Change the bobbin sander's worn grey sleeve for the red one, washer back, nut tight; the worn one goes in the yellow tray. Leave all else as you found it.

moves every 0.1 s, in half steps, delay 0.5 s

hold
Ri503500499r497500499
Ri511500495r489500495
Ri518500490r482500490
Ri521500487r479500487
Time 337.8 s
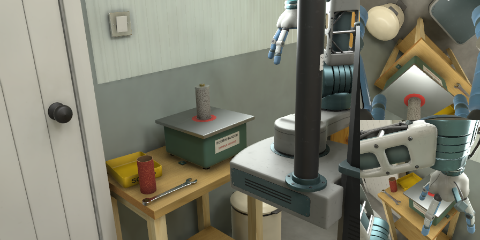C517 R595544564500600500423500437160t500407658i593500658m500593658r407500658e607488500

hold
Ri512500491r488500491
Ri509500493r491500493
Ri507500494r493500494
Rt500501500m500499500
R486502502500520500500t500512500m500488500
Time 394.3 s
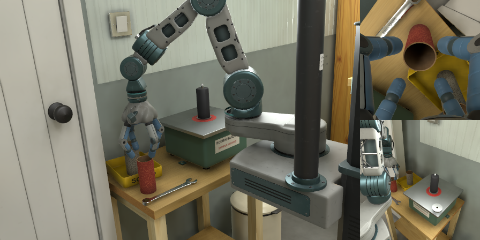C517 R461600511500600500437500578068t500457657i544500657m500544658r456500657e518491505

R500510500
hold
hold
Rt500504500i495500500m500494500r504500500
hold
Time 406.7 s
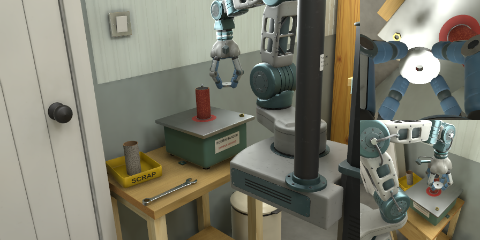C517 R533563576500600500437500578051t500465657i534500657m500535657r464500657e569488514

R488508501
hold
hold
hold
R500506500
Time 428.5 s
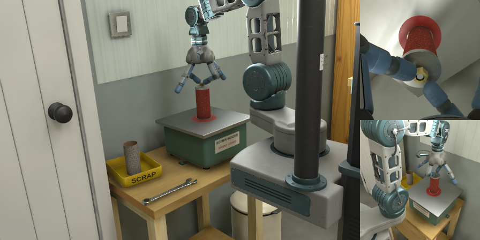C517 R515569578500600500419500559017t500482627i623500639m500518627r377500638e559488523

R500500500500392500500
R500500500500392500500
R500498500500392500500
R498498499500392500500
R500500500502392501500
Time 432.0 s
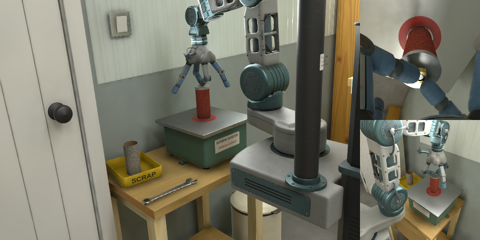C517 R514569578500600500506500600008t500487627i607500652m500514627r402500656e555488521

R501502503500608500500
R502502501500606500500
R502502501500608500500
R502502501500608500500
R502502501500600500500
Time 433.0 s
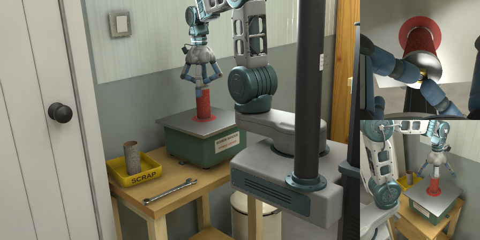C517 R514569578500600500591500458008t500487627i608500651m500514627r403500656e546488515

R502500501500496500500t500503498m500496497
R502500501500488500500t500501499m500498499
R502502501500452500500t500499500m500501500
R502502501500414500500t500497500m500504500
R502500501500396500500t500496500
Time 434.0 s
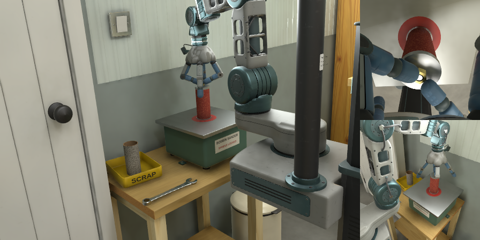C517 R515570578500600500600500506014t500484627i608500651m500517627r403500656e548488516

R500500500499394502500i509500493r487500491
R500500500499394502500r488500491
R500500500500394500500i505500496
R499500502500394500500r495500495
R500500500500394500500r497500497
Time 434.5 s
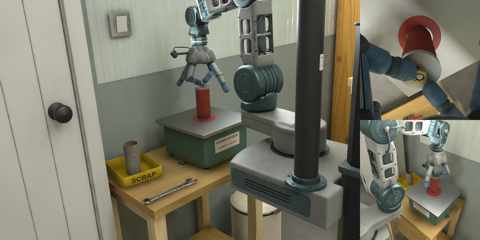C517 R515570578501600500550500587017t500482627i617500644m500518627r389500649e553488520

R500500500500394500500
R500500500500394500500
R500500500500396500500
R500500500500396500500
R500500500500394500500
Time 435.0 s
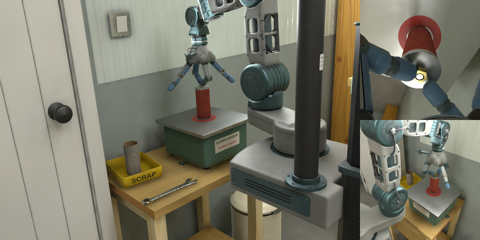C517 R515570578500600500445500584017t500482627i624500639m500518627r377500639e557488522

R500500500500394500500
R500500500500394500500
R500500500500394500500
R500500500500394500500
R501500498500396500500
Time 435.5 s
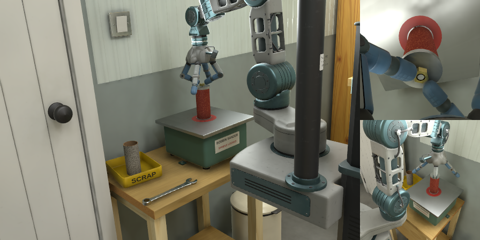C517 R514570578500600500400500500017t500482627i624500639m500518627r376500638e561488525

R500500500502396501500
R500498500502394501500
R500498500500400500500
R500500500500438500500
hold
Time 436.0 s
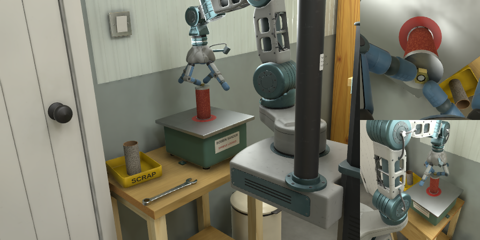C517 R515570578500600499437500422017t500482627i624500639m500518627r376500638e563489528

R500500500500498500500
hold
Rt500505500m500495500
R500500500500504500500
R500500500500506500500t500505500m500495500
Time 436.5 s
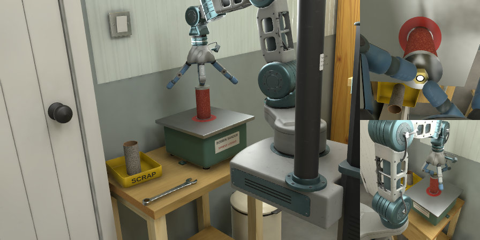C517 R515570578500600500500500400017t500482627i624500639m500518627r376500638e565489529

R500500500500508500500t500505500m500500499
R500502500500516500500t500501499m500498498
R500502500500550500500t500502497i498500502m500495495r502500502
R499502497500584500500t500502496i494500505m500492494r506500505
R500502500500602500500i493500506r507500506
R499500502500606500500i493500506r507500506
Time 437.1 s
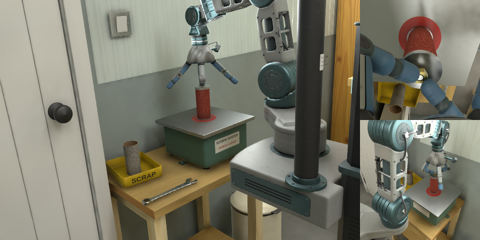C517 R515569578500600500494500400010t500487628i624500639m500516629r376500638e565489529

R499500502500606500500t500504497i493500505r507500505
R499500502500606500500i493500505m500494495r507500505e495500497
R502500501498606499500i493500505r507500505
R502500501498604499500i493500505r507500505
R500502500500604500500i493500504r507500504
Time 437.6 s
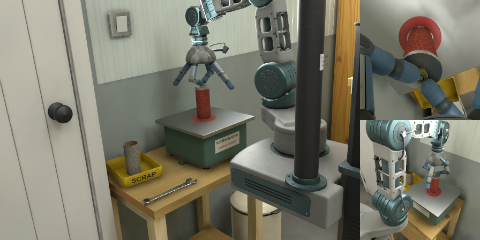C517 R514570578500600500423500436009t500486627i616500645m500514628r384500645e563489527

R500502500500606500500i497500502r503500502
R500500500500606500500
R500500500500604500500i498500501r503500501
R499502502500604500500i499500500r501500501
R499502502500604500500r502500501
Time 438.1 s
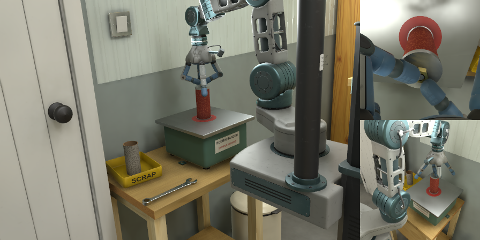C517 R515570578500600500402500519008t500487627i607500652m500514627r393500652e561488525

R499500502500606500500i498500501r502500501
R499500502499606502500i496500502r499500499
R499502502499604502500i495500502r501500500
R499500502500604500500
R501500503500606500500i496500502r503500502
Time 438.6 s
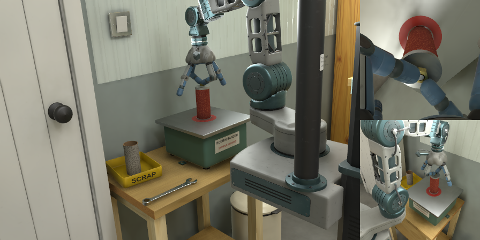C517 R515570578500600500471500596008t500487627i604500653m500514627r396500653e557488522

R501502503500606500500r504500502
R501500503500606500500
R501500503500604500500m500495496r501500500
R501500503500604500500r501500500e487500494
R501500503500606500500r502500501
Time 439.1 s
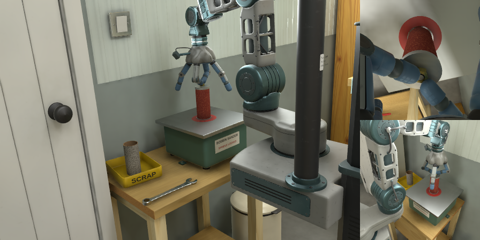C517 R514570578500600500556500583008t500486627i599500655m500514627r398500654e552488519

R501502503500606500500
R501502503500598500500
R501500503500562500500
hold
hold
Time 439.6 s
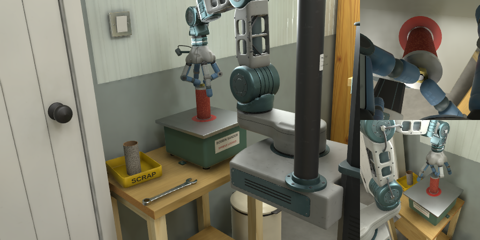C517 R514570578500600500599500490008t500486627i597500656m500514627r402500656e548488516

hold
Rt500502498m500497498
R501500503500488500500t500499500m500499500
R501500503500450500500t500498500m500502500
R501500503500412500500t500496500m500504500
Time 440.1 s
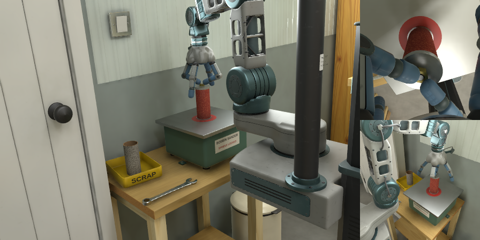C517 R514570578500600500589500454008t500486627i597500656m500514627r403500656e545488515

R500500500500394500500
R500500500500392500500i511500494r489500494
R500500500500392500500i517500490r485500491
R500502500498392499500i520500487m500501500r483500490
R500500500498392499500i515500489r486500490e523500517
R500500500500394500500i511500491r488500490
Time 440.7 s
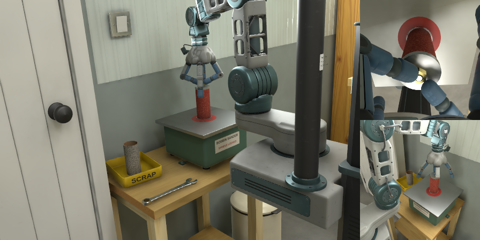C517 R514570578500600500599500517016t500483627i597500656m500517627r403500656e548488516

R502500501499394502500r492500493
R500500500500392500500i504500497
R500500500500392500500
R500500500500394500500i501500499r498500498
R500500500500394500500r499500499
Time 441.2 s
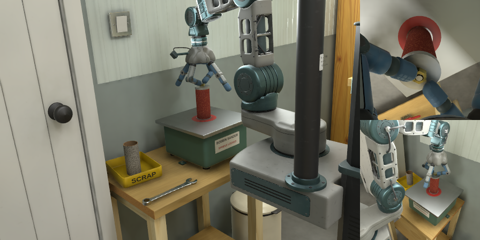C517 R515570578500600500539500592017t500482627i621500641m500518627r380500642e553488520

R500500500500394500500
R500500500500392500500
R500500500498392499500
R500500500500394500500
R500500500500394500500
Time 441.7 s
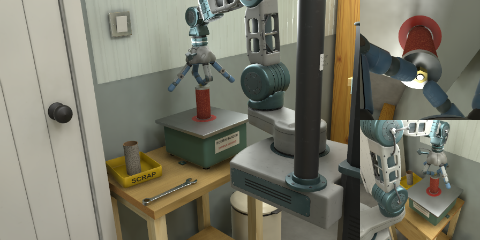C517 R514570578500600500443500582017t500482627i624500638m500518627r376500638e558488523

R501500498500394500500
R500500500500392500500
R500500500500392500500
R500498500500394500500
R500500500500394500500
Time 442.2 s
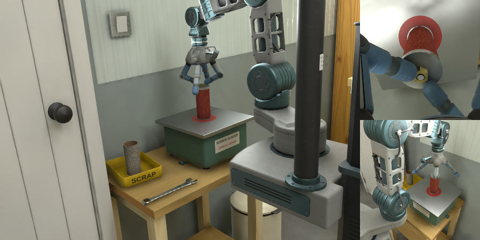C517 R515570578500600500400500496017t500482627i624500638m500518627r376500638e561488526

R500500500500392500500
R500500500502392501500
R500500500502400501500
R500500500500438500500
hold
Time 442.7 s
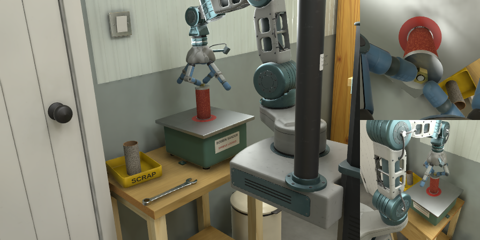C517 R514570578500600500442500419017t500482627i624500638m500518627r376500638e564489528

R500500500500498500500
hold
Rt500505500m500495500
R500500500500504500500
R500500500500506500500t500505500m500495500
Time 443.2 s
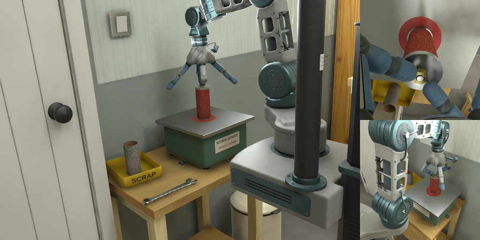C517 R514570578500600500507500400017t500482627i624500638m500518627r376500638e565489529

R500500500500508500500t500505500m500501500
R500500500500516500500t500502498i499500501m500497497r501500501
R500502500500552500500i497500502r504500503
R501502498500588500500t500500498i496500503r504500504
R500500500500606500500i496500504r505500504
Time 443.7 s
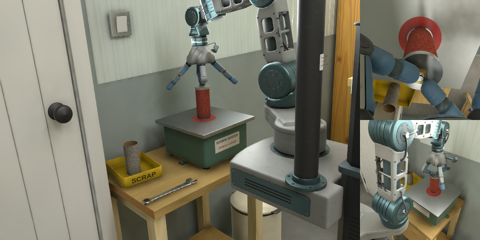C517 R514570578500600500503500400009t500487628i624500638m500515628r376500638e565489529

R500500500500610500500t500502498i495500504m500496497r506500505
R500500500500610500500i494500505e495500497
R500500500500610500500i495500504m500495497r505500504
R499500502500610500500t500503497i494500504m500495496
R499500502498610499500m500494496r503500502
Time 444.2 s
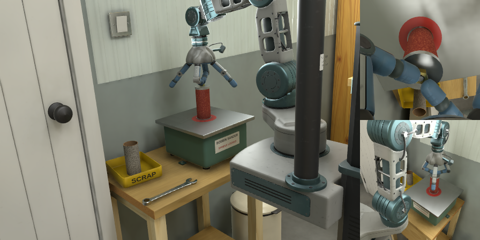C517 R515570578500600500449500414009t500487627i620500641m500515627r380500642e564489528

R499500502500608500500t500504497i495500503m500494495
R499500502500608500500i495500503r503500502
R501500503500610500500t500505496i495500503m500493494r504500503
R501500503499610502500i495500503r505500503
R501500503499610502500
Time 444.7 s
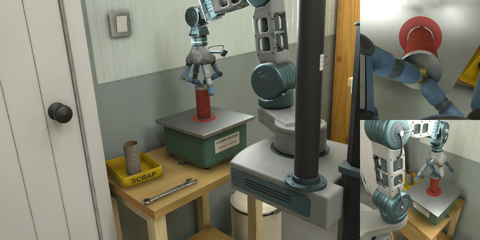C517 R515570578500600500400500509008t500487627i611500648m500514627r387500647e562488526

R501500503500610500500t500505495i496500503m500492493
R501500503500610500500t500506495i496500502m500491493r504500502
R501500503500610500500i495500502m500491492r505500503
R501500503500610500500i496500502m500490492r506500503
R501500503500610500500t500506494i497500502r506500503
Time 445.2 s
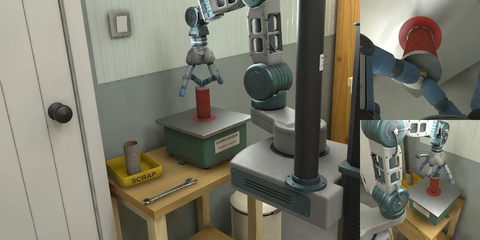C517 R514570578500600500456500590008t500487627i605500652m500514627r393500651e558488523

R501500503500610500500
R502502501500610500500e488500492
R502502501500608500500
R502502501500608500500
R502500501500610500500
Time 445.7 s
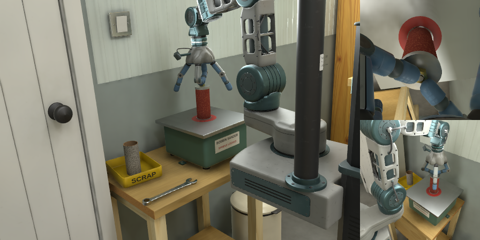C517 R514570578500600500554500584008t500486627i599500655m500514627r400500655e553488519

R502500501500602500500
R502500501500564500500
R502500501500524500500
hold
hold
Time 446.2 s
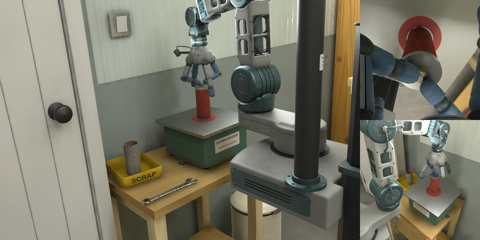C517 R514570578500600500600500508008t500486627i599500656m500514627r401500655e548488517

Rt500505496i499500500m500493494r501500501
Rt500502499m500498498r501500500
Rt500499500i501500500m500501500r499500500
Rt500496500i501500500m500503500r499500500
Rt500494500m500506500
Rt500492500i512500493m500509500r488500493
Ri518500488r483500489
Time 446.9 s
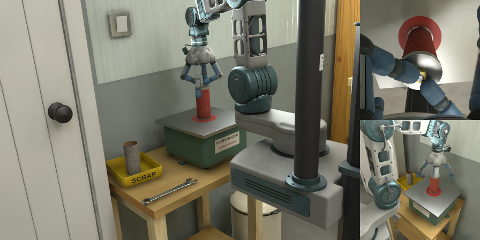C517 R514570578500600500598500479008t500486627i598500656m500514627r402500656e547488516

Ri518500488m500504500r483500489
R500498500i514500490r487500491
R500484500500496500500i509500493r491500492
R500468500500488500500
R500460500500458500500i503500497r496500496
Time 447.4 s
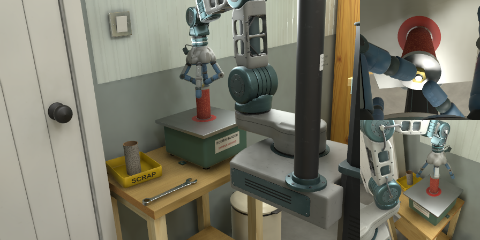C517 R515570578500600500598500479023t500479627i605500652m500521627r395500652e547488516

R500458500500426500500
R500460500500412500500
R500464500500418500500
R500478500500450500500
R499492502498482499500
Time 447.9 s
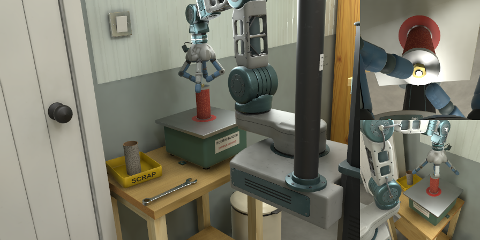C517 R515566578500600500599500487027t500477627i623500640m500523628r378500640e548488515

hold
hold
Rt500500501m500500501
Rt500493510i496500503m500507510r504500503
Rt500474526i487500511m500528527r513500511
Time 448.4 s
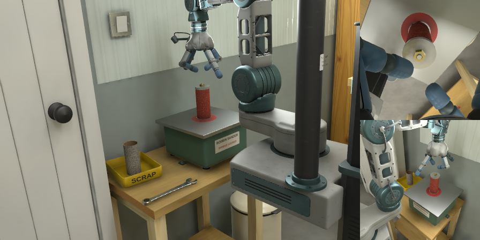C517 R515557578500600500588500547027t500477627i624500638m500523628r376500638e551488516

Rt500452530i477500516m500554530r523500516
Rt500441517i475500515m500561518r525500515
Ri481500509r519500509
Ri490500504m500522497r510500504
Rt500493498m500508498
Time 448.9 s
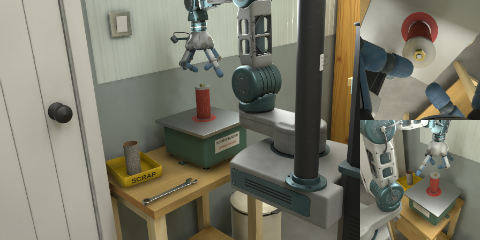C517 R515557578500600500588500547045t500467641i619500642m500531640r381500642e551488516

Rt500497499
R498500495500498500500t500505500i493500501m500494500r507500501
R488498473500492500500t500512500i487500500m500488500r513500500
R475494449500484500500t500511500i488500500m500489500r512500500
R466492430500478500500t500510499i489500499m500489499r511500499
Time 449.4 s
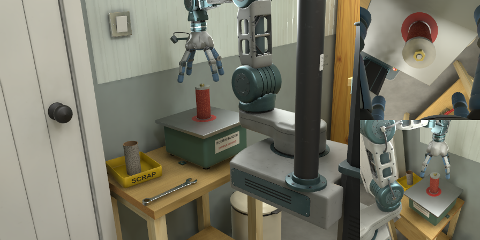C517 R515557578500600500588500547160t500408658i594500657m500592658r406500657e551488516

R462492419500474500500t500511500i489500500m500489500r512500500e517502457
R460492414500472500500t500511500i488500500m500489500r512500500e520504461
R460494414500472500500t500511500i488500500m500488500r512500500
R460502415497472501500t500511500i489500500m500489500r512500500
R460512415497470501500t500511500i488500500m500489500r512500500
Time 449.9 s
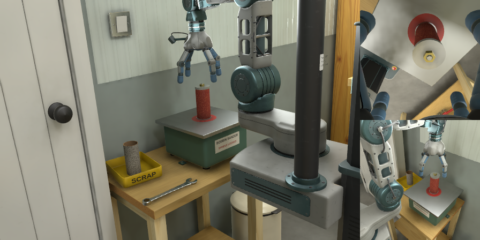C517 R511556571500600500584500554143t500419658i581500658m500581658r419500658e552488510

R462526419498470499500t500511500i488500500m500488500r512500500
R463538422500470500500t500511500i488500500m500488500r512500500
R467548428500472500500t500512500i488500500m500488500r512500500
R469556433497472501500t500512500i488500500m500488500r512500500
R469562437497472501500t500513500i488500500m500488500r512500500
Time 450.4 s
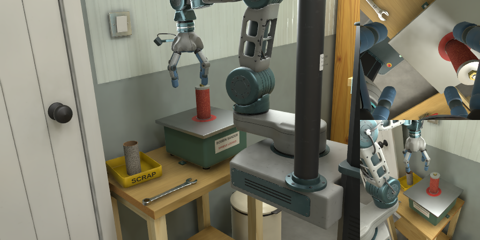C517 R500556548500600500567500574109t500437658i564500658m500564658r436500657e556489501

R471564438499472502500t500513500i488500500m500487500r512500500
R471566438499472502500t500513500i487500500m500487500r512500500
R471566438499472502500t500506500i487500500m500487500r512500500
R471564438500472500500t500506500i494500500m500494500r505500500
R472566441500474500500i494500500m500494500r506500500
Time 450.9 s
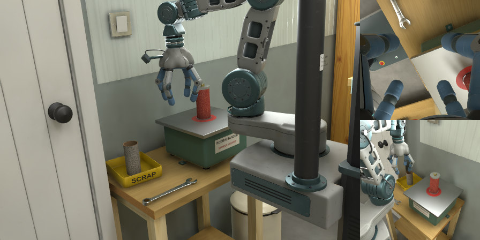C517 R491568528500600500545500589072t500455658i546500658m500547658r454500658e555490498

R478578452499480502500t500504498i495500498m500495498r504500498
R485590467499484502500t500508496i487500495m500487495r512500495
R492600483t500501500i499500500m500499500r501500500
R497604497
R501592503
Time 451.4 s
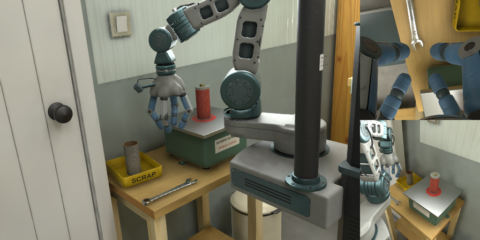C517 R482588510501600501518499598040t500471658i530500658m500530658r469500658e544488498

R501574503t500498501
R502542501t500499500
hold
hold
hold
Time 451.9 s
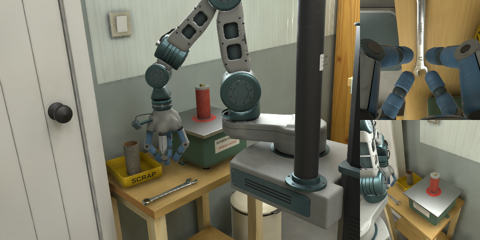C517 R480612505501600500511500599033t500474657i526500657m500526657r474500657e521490499

R499500502
hold
R499512502t500502499i497500499m500497499r503500499
R497534501t500506498i491500497m500491497r509500497
R497550501t500502500i496500499m500496499r503500499
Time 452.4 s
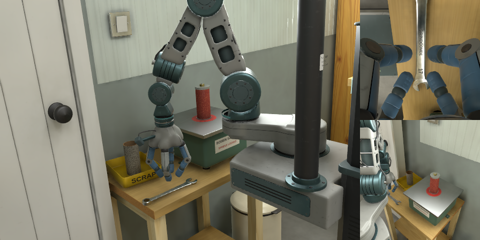C517 R481619505500600500511500599035t500473657i527500657m500527657r473500657e516491500

R498552499t500505499i491500497m500491497r508500497
R500544500t500498501i505500502m500505502r496500502
R500534500
R502522501
R502510501
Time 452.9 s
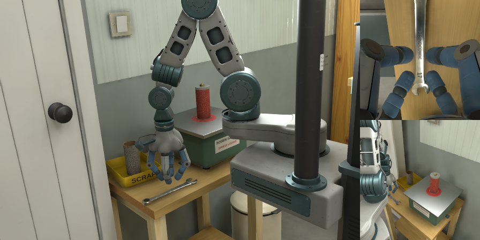C517 R480627505501600500511500599026t500476656i521500656m500521656r478500655e509494501

Rt500499501
hold
Ri502500501r498500501
Rt500504501i496500501m500496501r504500501
Rt500504500
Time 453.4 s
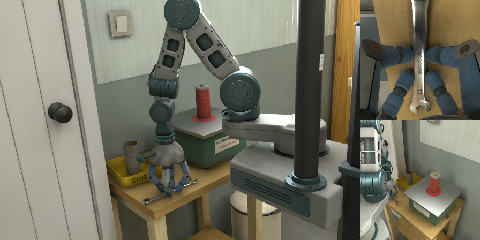C517 R480633505500600500511500599030t500475657i525500657m500525657r475500657e501499502

Rt500505500i495500500m500495500r505500500
Rt500501500i499500500m500494500r501500500
Rt500502499i495500498m500496498r505500498
Rt500505497i491500496m500492496r509500496
Rt500506497
Rm500494497
Rm500494497
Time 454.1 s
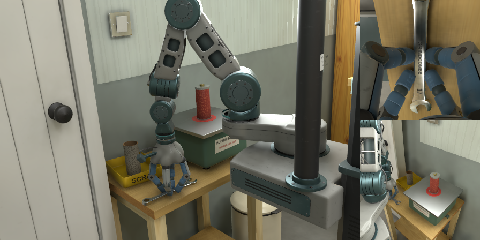C517 R480633505500600500511500599024t500478658i522500658m500521658r477500658e501499502

Ri493500497m500494497r507500497
Rt500504499i493500497m500493497r507500497
Ri492500497m500492497r508500497
Rt500504498i492500496m500491496r509500496
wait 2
R500504500t500507497i488500494m500488494r513500494
R500502500i487500493m500487493r514500493
R500500500t500508496i486500492m500485492r515500492
R500496500t500509496i485500492m500484492r517500492
R500490500t500510495i483500491m500483491r518500491
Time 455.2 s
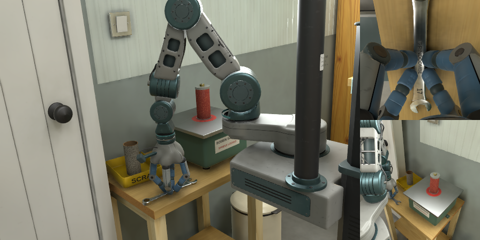C517 R480633505500600500511500599015t500483656i517500655m500517656r482500656e501499502

R500480500m500482490r519500490
R500462500t500511494i481500490m500481489r520500489
R500440500t500512494i480500489m500480488r521500488
R500422500t500513493i479500488m500479487r522500487
R500412500
R500406500t500514492i477500486m500477485r524500485e597476494
R502404501
